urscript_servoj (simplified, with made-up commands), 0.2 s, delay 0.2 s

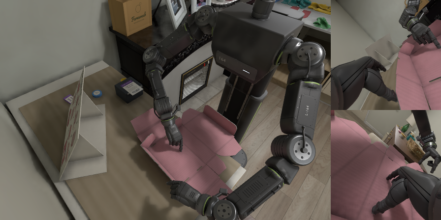R joints 40 37 -73 100 63 -47 -23, 414 -35 22, 0 0 -100, 22 98 0, 52, tips 12 -4 105, 12 83 106, 5 38 53, -9 35 47, -18 35 43. L joints 50 30 -58 47 133 -62 -98, 594 138 88, 12 -52 -85, -19 82 -53, 45, tips 12 1 106, 12 -77 107, 5 -37 62, -8 -34 55, -18 -33 50. Torso joints 772. Base. Camera 824 305 824, -48 -48 -73, -73 69 2
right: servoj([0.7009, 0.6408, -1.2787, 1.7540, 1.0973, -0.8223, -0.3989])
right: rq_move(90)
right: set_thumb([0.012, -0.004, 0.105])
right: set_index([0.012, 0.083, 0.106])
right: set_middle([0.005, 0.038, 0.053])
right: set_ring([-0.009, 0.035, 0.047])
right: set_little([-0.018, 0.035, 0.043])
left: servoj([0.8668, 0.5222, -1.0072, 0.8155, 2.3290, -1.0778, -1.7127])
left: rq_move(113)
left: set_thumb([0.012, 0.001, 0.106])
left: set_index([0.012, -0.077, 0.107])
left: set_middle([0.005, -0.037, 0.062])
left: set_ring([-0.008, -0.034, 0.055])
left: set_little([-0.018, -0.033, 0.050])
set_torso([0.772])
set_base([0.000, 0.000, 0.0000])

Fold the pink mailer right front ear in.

right: servoj([0.6924, 0.6351, -1.2852, 1.7296, 1.0998, -0.8108, -0.4152])
right: rq_move(138)
right: set_thumb([0.013, 0.012, 0.107])
right: set_index([0.013, 0.068, 0.108])
left: servoj([0.8100, 0.6180, -1.0190, 1.0302, 2.3087, -1.0827, -1.6756])
left: rq_move(94)
left: set_thumb([0.012, 0.004, 0.104])
left: set_index([0.013, -0.083, 0.106])
left: set_ring([-0.008, -0.034, 0.056])
left: set_little([-0.018, -0.032, 0.050])
set_base([0.000, 0.000, -0.0003])
